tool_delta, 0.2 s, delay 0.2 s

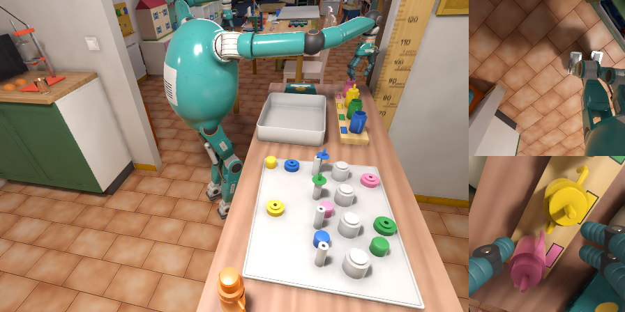R 570 466 1200, 0 100 -1, -95 0 -31, 57, tips 0 -37 145, 12 36 146, -12 36 146. L -61 377 1796, 0 100 -1, 52 -1 -86, 126, tips 0 75 145, 12 -74 147, -12 -74 147. Base. Camera 1475, -4 61 79, 100 6 0

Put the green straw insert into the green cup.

R501501500500500500501i500500500m500500500 L499501500500500500500 B462452380
